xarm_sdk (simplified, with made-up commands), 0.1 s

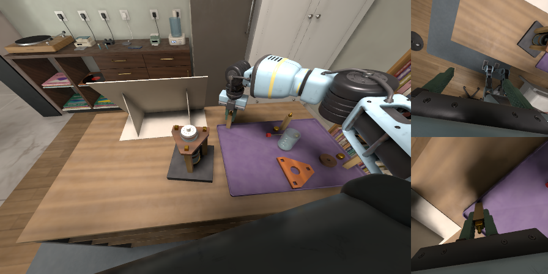R 635 -256 72, 0 0 -100, -61 -79 0, 19. L 330 300 383, 0 0 -100, 0 -100 0, 110. Base. Camera 197 -20 503, 62 -17 -76, -26 -97 0
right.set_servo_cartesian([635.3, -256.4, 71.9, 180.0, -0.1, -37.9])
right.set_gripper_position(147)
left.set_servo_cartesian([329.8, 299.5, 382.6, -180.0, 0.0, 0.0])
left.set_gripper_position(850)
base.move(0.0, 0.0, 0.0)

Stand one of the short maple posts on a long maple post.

right.set_servo_cartesian([632.9, -253.7, 105.9, 179.9, -0.2, -38.0])
right.set_gripper_position(4)
left.set_servo_cartesian([329.5, 299.7, 382.9, -180.0, -0.1, 0.0])
base.move(0.1, 0.0, 0.0)
